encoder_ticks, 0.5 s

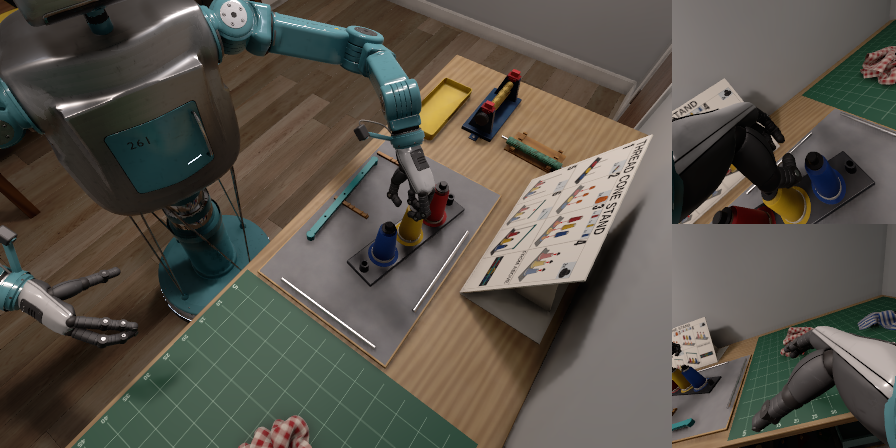R joints 5 64 2 132 75 -40 65, 448 -205 209, 10 86 -50, 99 -12 0, 96, tips 15 -12 123, 21 106 124, 4 106 125. L joints 59 62 -40 101 65 -63 37, 579 327 177, 9 -27 -96, -100 -3 -8, 11, tips 18 -28 106, 17 -66 108, 6 -43 74. Torso joints 284. Base. Camera 878 -73 860, -44 33 -84, 59 81 1
2103,2774,2069,3550,2899,1596,2783,96,15,-12,123,21,106,124,4,106,125,2721,2751,1589,3196,2786,1329,2467,11,18,-28,106,17,-66,108,6,-43,74,284,0,0,2048

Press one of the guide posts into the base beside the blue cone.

2103,2774,2069,3549,2900,1597,2782,96,15,-12,123,21,106,124,4,106,125,2771,2624,1545,3113,2859,1323,2207,11,18,-28,106,17,-65,108,6,-44,73,284,0,0,2048
